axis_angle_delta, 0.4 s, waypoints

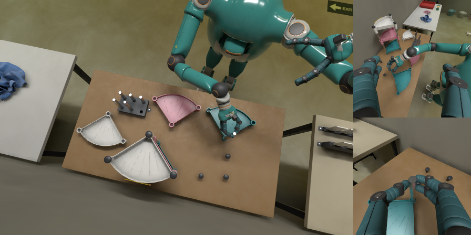R 576 171 226, 51 64 -58, 79 -61 3, 10, tips 0 -14 145, 12 14 146, -12 14 146. L 347 206 578, 41 -70 -58, -87 -50 -1, 126, tips 0 75 145, 12 -74 147, -12 -74 147. Base. Camera 817 -18 1208, -19 -10 -98, -41 91 -1

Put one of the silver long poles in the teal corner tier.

right position: -0.1 0.0 -1.9; gripper: 0.0; thumb: 0.0 1.4 -0.6; index: 0.0 -1.4 -0.6; middle: 0.0 -1.1 -0.4
left position: 0.0 0.0 0.0
base: 0.0 0.0 0.0
